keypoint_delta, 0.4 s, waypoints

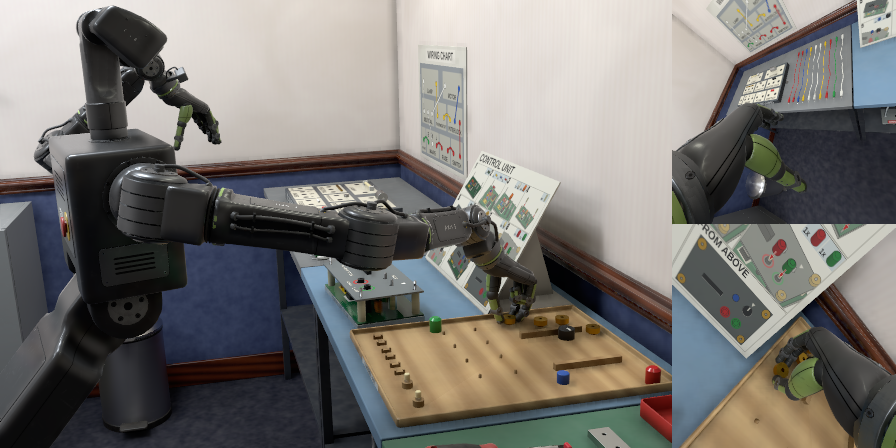R 307 556 1400, -1 100 -2, 91 2 42, 18, tips 15 29 124, 23 62 125, 6 63 125, -10 40 60, -21 40 54. L -350 258 1868, 0 100 -1, -70 -1 -71, 96, tips 15 12 123, 21 -106 124, 4 -106 125, -13 -107 122, -28 -104 102. Base. Camera 579, -1 25 97, 100 5 0

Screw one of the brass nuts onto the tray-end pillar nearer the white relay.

R501478500513499506486499493t501511497i499494498m500495498r500500497l500501498 L500500500500500501500500501 B500500500
